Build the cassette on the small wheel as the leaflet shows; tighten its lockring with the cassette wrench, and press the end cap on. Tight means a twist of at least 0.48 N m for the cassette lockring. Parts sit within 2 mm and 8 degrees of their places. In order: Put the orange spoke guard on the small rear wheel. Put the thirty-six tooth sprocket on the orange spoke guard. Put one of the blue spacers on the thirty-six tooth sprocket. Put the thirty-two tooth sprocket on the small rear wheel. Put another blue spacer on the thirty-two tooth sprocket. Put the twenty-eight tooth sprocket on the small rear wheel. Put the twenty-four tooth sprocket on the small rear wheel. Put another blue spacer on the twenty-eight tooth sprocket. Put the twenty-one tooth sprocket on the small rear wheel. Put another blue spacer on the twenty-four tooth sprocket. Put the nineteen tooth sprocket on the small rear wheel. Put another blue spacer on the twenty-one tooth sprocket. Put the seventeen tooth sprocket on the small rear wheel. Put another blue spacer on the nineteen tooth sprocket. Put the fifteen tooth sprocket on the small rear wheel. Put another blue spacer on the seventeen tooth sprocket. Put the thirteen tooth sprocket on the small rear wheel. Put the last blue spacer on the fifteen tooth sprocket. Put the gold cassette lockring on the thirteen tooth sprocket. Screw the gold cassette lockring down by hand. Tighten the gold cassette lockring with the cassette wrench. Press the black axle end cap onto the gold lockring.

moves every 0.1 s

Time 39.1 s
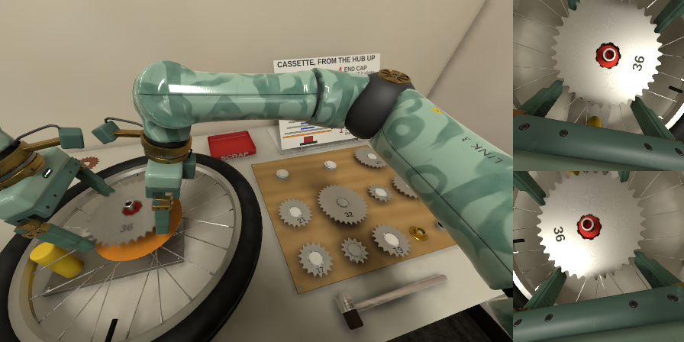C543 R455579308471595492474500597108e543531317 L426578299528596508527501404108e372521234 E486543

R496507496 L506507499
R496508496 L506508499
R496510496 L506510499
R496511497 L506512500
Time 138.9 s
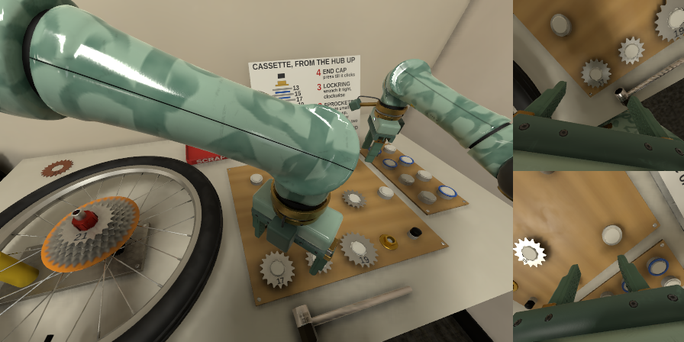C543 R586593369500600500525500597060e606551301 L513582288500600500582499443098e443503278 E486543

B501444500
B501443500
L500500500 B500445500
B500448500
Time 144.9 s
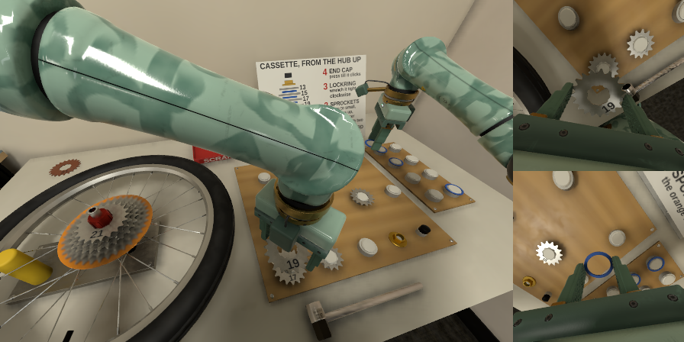C543 R587583368500600500526500597043e609547302 L514582288500600500582500442079e447504279 E486543

B500544500
B500533500
B500521499
hold
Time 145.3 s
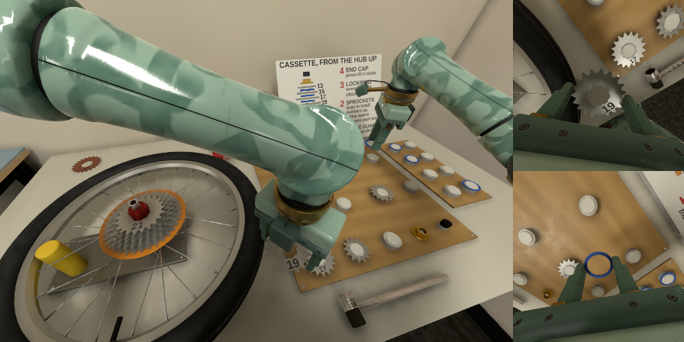C543 R587583368500600500526500597043e609547302 L514582288501600500582499442079e446504279 E486543

hold
hold
hold
hold
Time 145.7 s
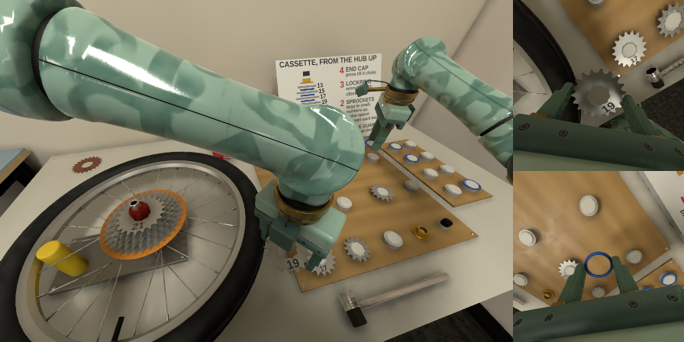C543 R586583368500600500526500597043e609547302 L514582288500600500582500442079e446504279 E486543

hold
L500500499
hold
hold
hold
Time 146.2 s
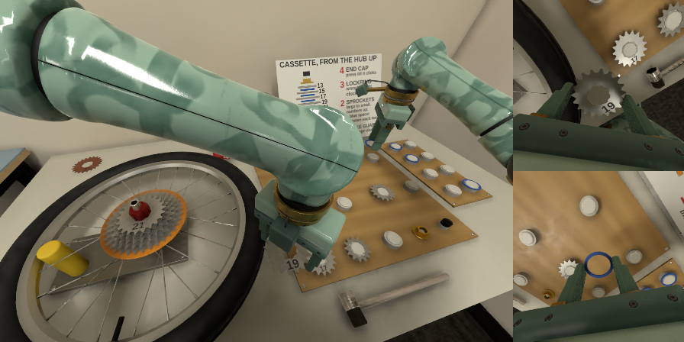C543 R586583368500600500526500597043e609547302 L513583288500600500582500442079e446504279 E486543

R498499498 L498499500
R486498493 L486494500
R470497487 L471489501
R453496480 L456483501
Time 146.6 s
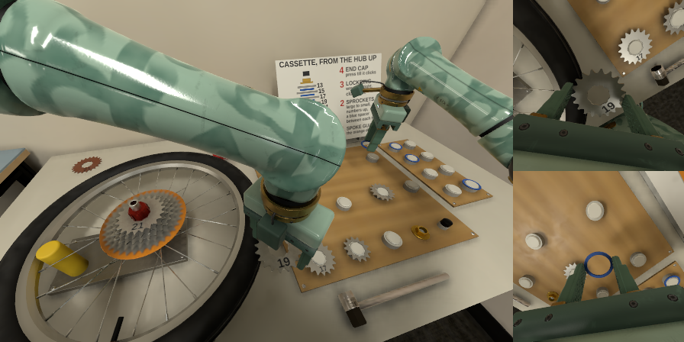C543 R582583367500600500526500597043e609546302 L509581288500600500582500442079e440502278 E486543

R442495475 L445480502
R437495473 L439477502
R436495472 L438477502
R435495471 L438479502
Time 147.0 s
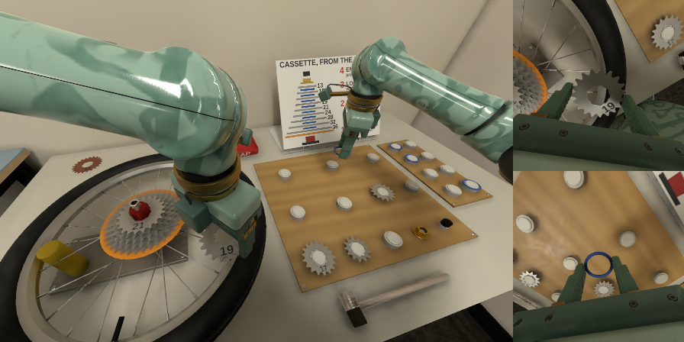C543 R556581355501600501526499597043e605545305 L484572289501600501582499442079e416498270 E486543

R435495471 L437481502
R435495472 L435486502
R435494472e462493520 L434491503
R435493472499499501500e458493519 L434495503
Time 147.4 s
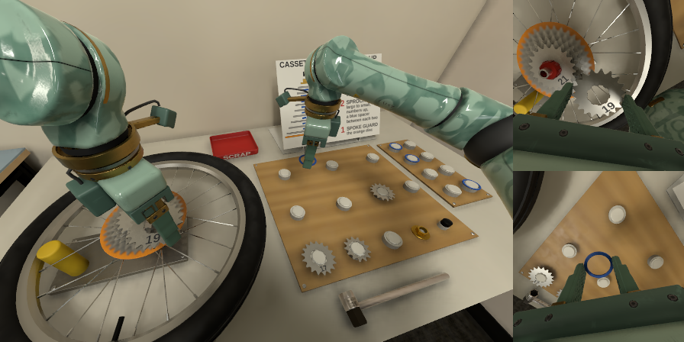C543 R529580343501600501526499597043e592541313 L457566290501600501582500442079e394501255 E486543

R436493472e455491517 L435497503499499501500
R436491472e450488515 L434498503
R437490472e447487512 L434499503
R437489472e444487508 L434499503
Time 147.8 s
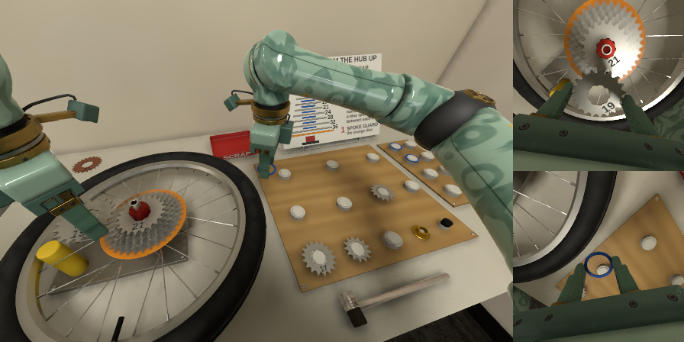C543 R503576332501600500525499597043e572536319 L430565291501600500582499443079e379509240 E486543

R437489472 L434499503
R437488472 L436499503
R437488472499500501500 L440499502
R437487472 L452499502
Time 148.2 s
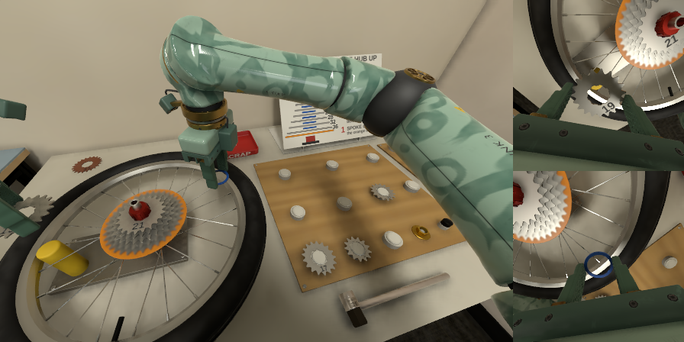C543 R477572320501600500525500597043e547529318 L403565291501600500582499443079e371517227 E486543

R437488473e438491482 L466499501
R439488474e439493477 L482499500
R443491475e443495473
R455500480
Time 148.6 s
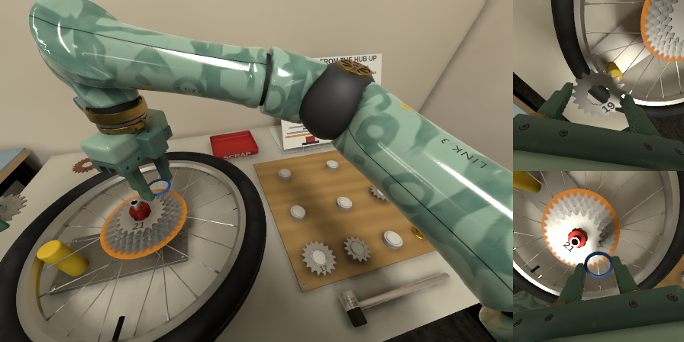C543 R451567309501600500525500597043e522526308 L394566292500600500582500443079e370520225 E486543

R470511487
R485520494
R495521499
R500514500
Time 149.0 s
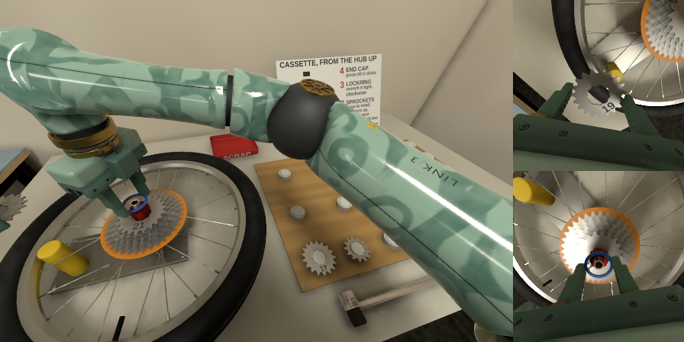C543 R443573305500600500525500597043e514530304 L394566292500600500582500443079e370520225 E486543

R501505500
hold
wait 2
R500500500
hold
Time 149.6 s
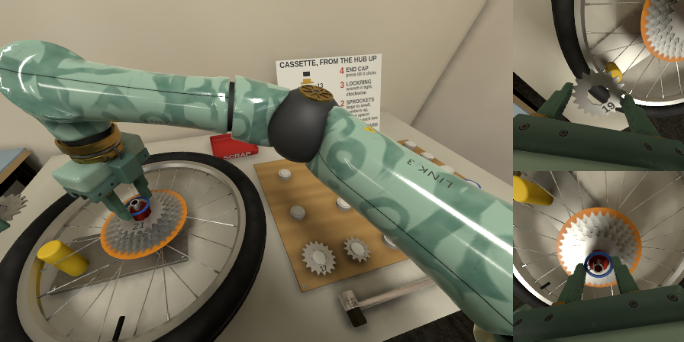C543 R443576305500600500525500597043e515531304 L394566292500600500582500443079e370520225 E486543

R500502500
R500504500
R500505500
R500505499
